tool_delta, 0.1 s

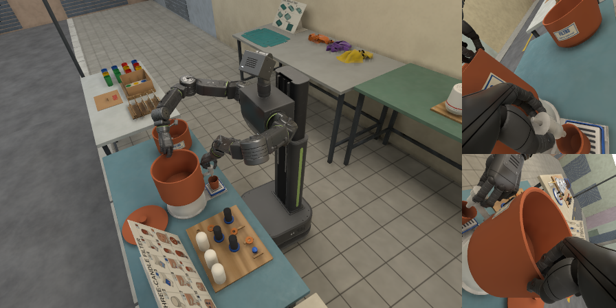R -410 874 1014, -25 96 -14, 47 -1 -88, 0, tips 13 30 104, 20 43 106, 5 43 105, -9 36 47, -18 35 43. L -212 967 1001, 0 100 -1, 96 0 -28, 28, tips 13 -20 104, 20 -61 106, 5 -60 105, -8 -34 53, -18 -33 48. Base. Camera 1858, -7 66 75, 99 11 0

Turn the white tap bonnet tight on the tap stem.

R500500500500500500499t509547461i490468477m498478485r500499500l500500500 L500500500500501438504t500502500i500498500m500498500r500500500l500500500 B500500500
